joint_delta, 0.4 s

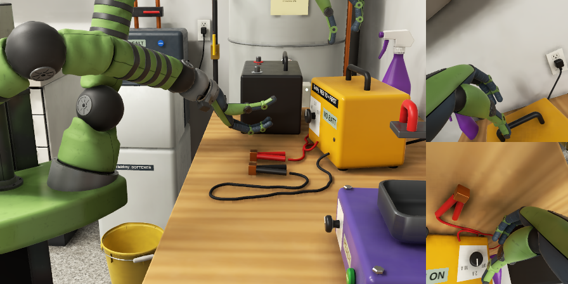R joints -43 71 46 85 69 -29 104, 352 556 102, 55 84 0, -40 26 -88, 60, tips 15 3 145, 23 78 144, 6 78 143. L joints 17 -13 -8 104 -72 33 67, 484 661 301, 31 29 -91, -50 -76 -42, 46, tips 15 -10 146, 23 -71 144, 6 -72 143. Torso joints 378. Camera 1238 -336 428, -74 60 -31, 63 78 -1

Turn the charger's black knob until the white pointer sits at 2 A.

done
